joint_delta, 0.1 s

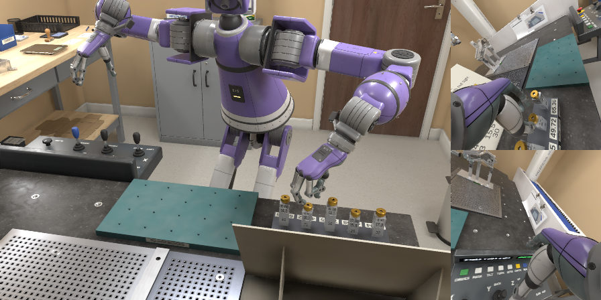R joints 121 97 -66 143 80 -91 61, 350 -332 272, 0 0 -100, 95 -30 0, 96, tips 15 -12 123, 21 106 124, 4 106 125, -13 107 122. L joints 140 96 -121 107 104 -52 -31, 423 404 116, 0 0 -100, -81 58 0, 30, tips 15 -24 124, 24 -69 125, 6 -69 125, -10 -40 66. Torso joints 441. Camera 1225 640 695, -76 -44 -48, -50 87 -1

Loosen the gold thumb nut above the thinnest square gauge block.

L498500499500500504498501t500500500i500500500m500500500r500500500
